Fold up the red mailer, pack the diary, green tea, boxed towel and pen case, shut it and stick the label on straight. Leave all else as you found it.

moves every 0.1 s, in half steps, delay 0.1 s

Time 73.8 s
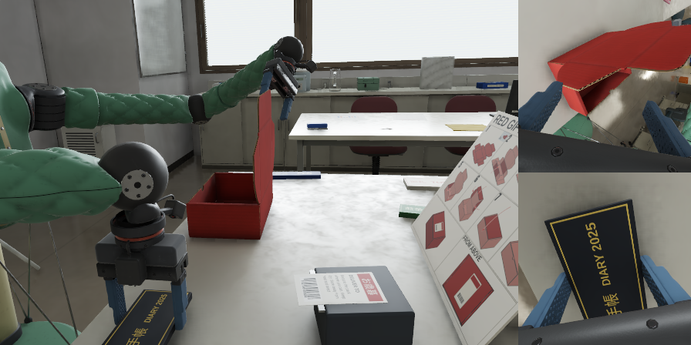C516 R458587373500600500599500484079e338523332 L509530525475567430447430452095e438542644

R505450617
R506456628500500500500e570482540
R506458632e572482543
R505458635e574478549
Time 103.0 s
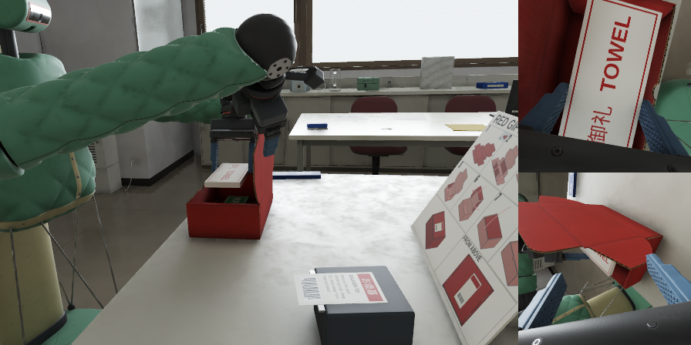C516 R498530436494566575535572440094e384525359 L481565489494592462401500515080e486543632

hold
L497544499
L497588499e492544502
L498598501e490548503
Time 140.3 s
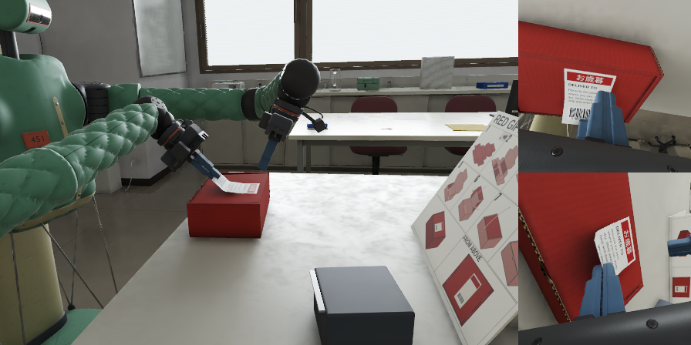C516 R473566480571570492570429493000e395543367 L499559474459591496489490401000e494534597

hold
R510464497
R522432496
R531418494500502500500
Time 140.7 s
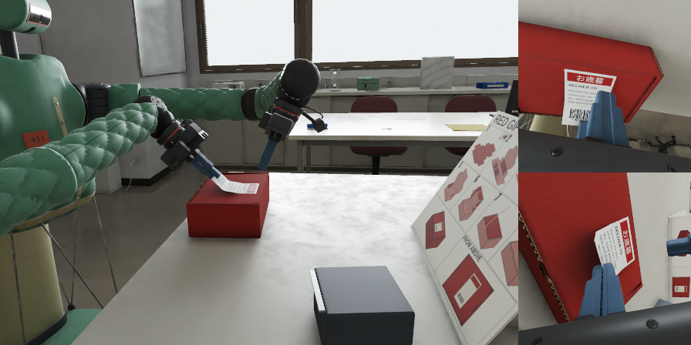C516 R474563480570571492570429493000e395542367 L499559474459591496489490401000e494534597

R529428495
R505474497
R480522501
R465546501
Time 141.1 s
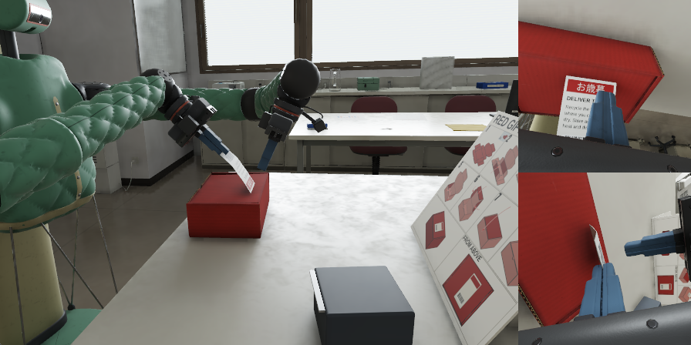C516 R479551479570571491570429492000e397535368 L499559474459591496489490401000e494534597

R463548502
R467548505
R475548503
R486530502
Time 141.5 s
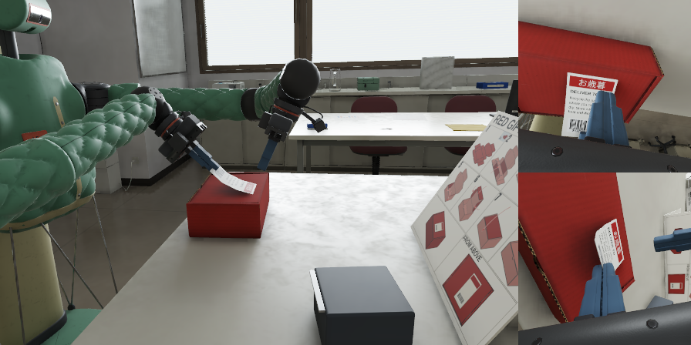C516 R473560479570571491570429492000e395541367 L499559474459591496489490401000e494534597

hold
hold
hold
L474520510500496500500
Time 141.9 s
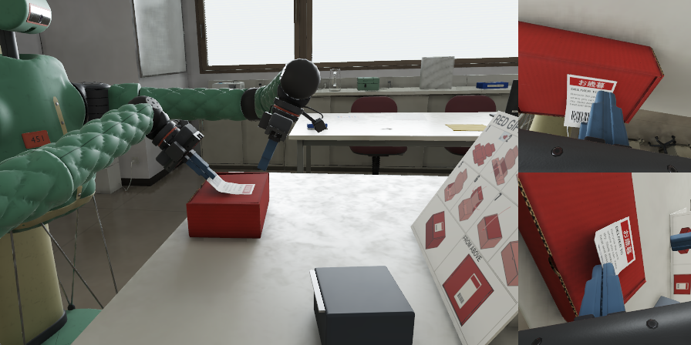C516 R470566480570571491570429492000e394544367 L499559474459591496489490401000e494534597

L452544521500494500500
L449556522500494500500
L461550516500496500500
L477536509
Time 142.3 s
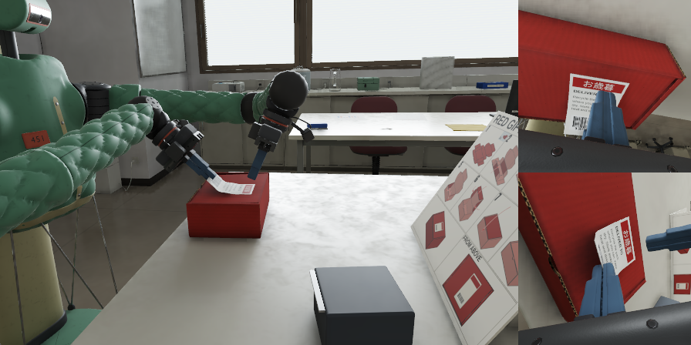C516 R470566480570571491570429492000e394544367 L492566477459591494492490401000e493539602

L488522503
L496508500
hold
hold
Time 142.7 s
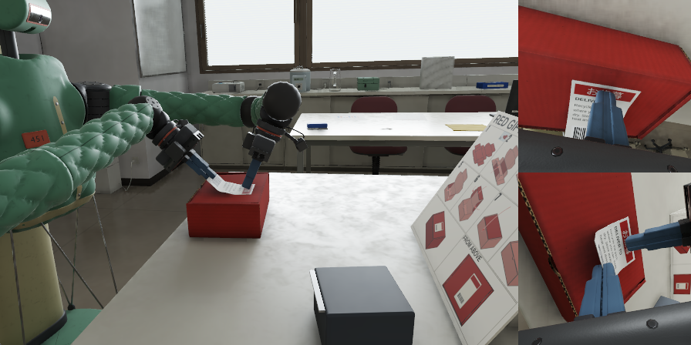C516 R470566480570571491570429492000e394544367 L489571478459591494493490401000e493541604

R498498501500500500525
hold
hold
hold
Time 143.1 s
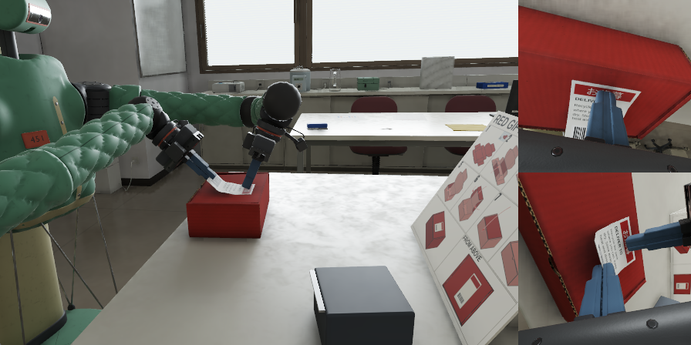C516 R470566480570571491570429492001e394544367 L489571478459591494493490401000e493541604

hold
hold
hold
hold
R487484500
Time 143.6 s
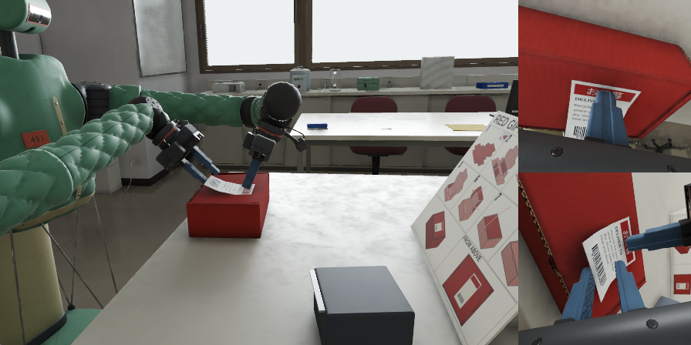C516 R470566480570571491570429492025e394544367 L489571478459591494493490401000e493541604

R464462499
R456452481502500504509 L498500501
R462456449502500514500 L497488499
R472464414502500523521e420468443 L489486501503500488500e502480495
